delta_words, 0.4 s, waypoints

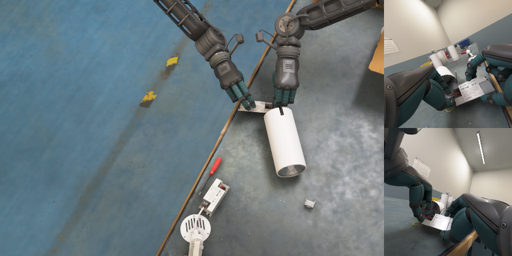R 66 1320 820, 48 63 -61, -1 -69 -72, 34, tips 15 22 124, 23 71 125, 6 71 125, -10 43 56. L 142 1317 806, -17 89 -43, -4 43 90, 4, tips 15 -33 125, 16 -60 125, 6 -44 74, -10 -40 66. Base. Camera 1352, -7 87 49, 100 8 0

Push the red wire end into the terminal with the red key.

R right 0 tipaway 0 close 15t503531490i498485496m499487495r500499500 L up 1 close 4t500495500i501506500m500500500r500500500 B500500500
